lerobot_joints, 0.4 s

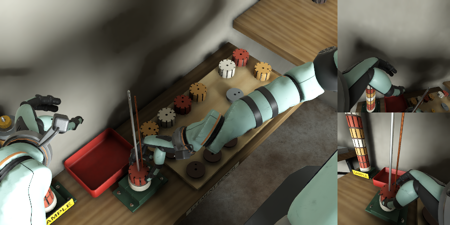R joints 43 28 -70 95 15 -48 123, 454 58 69, 3 66 -75, 100 -2 2, 26, tips 13 13 104, 12 64 105, 5 38 53. L joints 27 45 4 126 91 -85 91, 469 181 380, 8 -81 -57, -100 -9 -1, 40, tips 13 -13 104, 18 -65 105, 4 -66 105. Torso joints 267. Base. Camera 32 378 949, 44 -43 -79, -71 -70 -2
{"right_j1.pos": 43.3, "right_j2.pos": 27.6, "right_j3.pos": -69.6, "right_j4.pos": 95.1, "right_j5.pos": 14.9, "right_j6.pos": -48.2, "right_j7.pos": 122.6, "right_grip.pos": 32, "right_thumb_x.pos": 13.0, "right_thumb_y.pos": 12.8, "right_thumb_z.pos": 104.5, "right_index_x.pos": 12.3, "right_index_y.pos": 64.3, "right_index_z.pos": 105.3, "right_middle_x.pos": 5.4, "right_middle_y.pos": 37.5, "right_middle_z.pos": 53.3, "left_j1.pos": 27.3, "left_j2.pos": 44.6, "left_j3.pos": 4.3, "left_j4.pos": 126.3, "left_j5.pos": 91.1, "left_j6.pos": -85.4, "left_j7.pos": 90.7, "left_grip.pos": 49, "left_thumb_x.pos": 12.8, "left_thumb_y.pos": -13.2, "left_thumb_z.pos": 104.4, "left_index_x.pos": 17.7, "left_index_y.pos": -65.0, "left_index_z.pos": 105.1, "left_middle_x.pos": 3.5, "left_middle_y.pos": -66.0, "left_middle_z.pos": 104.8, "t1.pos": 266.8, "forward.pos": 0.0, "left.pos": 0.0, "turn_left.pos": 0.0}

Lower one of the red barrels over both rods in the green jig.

{"right_j1.pos": 43.1, "right_j2.pos": 28.8, "right_j3.pos": -69.4, "right_j4.pos": 96.1, "right_j5.pos": 15.2, "right_j6.pos": -48.0, "right_j7.pos": 122.4, "right_grip.pos": 36, "right_thumb_x.pos": 12.9, "right_thumb_y.pos": 10.2, "right_thumb_z.pos": 104.6, "right_index_x.pos": 12.2, "right_index_y.pos": 67.0, "right_index_z.pos": 105.4, "right_middle_x.pos": 5.4, "right_middle_y.pos": 37.1, "right_middle_z.pos": 53.6, "left_j1.pos": 27.4, "left_j2.pos": 44.6, "left_j3.pos": 4.2, "left_j4.pos": 126.3, "left_j5.pos": 91.1, "left_j6.pos": -85.4, "left_j7.pos": 90.8, "left_grip.pos": 50, "left_thumb_x.pos": 12.3, "left_thumb_y.pos": -12.6, "left_thumb_z.pos": 103.9, "left_index_x.pos": 17.7, "left_index_y.pos": -65.3, "left_index_z.pos": 105.1, "left_middle_x.pos": 3.5, "left_middle_y.pos": -66.2, "left_middle_z.pos": 104.8, "t1.pos": 266.8, "forward.pos": -0.1, "left.pos": 0.1, "turn_left.pos": 0.0}
